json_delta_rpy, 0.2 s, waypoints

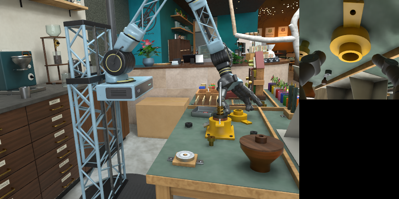R 652 -6 55, 28 -42 -86, 85 53 2, 85, tips 0 -55 176, 30 99 174, 0 53 178, -30 103 173. Camera 544 -1109 349, -28 94 -21, 96 27 -6

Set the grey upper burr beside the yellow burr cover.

{"arm": {"position": {"x": -11.0, "y": -24.0, "z": 37.9}, "rotation": {"roll": 0.0, "pitch": 0.0, "yaw": -5.5}, "grip": 0.64, "thumb": {"thumb_x": 0.0, "thumb_y": -5.7, "thumb_z": -0.1}, "index": {"index_x": 0.0, "index_y": 16.0, "index_z": -10.0}, "middle": {"middle_x": 0.0, "middle_y": 5.5, "middle_z": -0.1}, "ring": {"ring_x": 0.0, "ring_y": 17.0, "ring_z": -12.0}}}
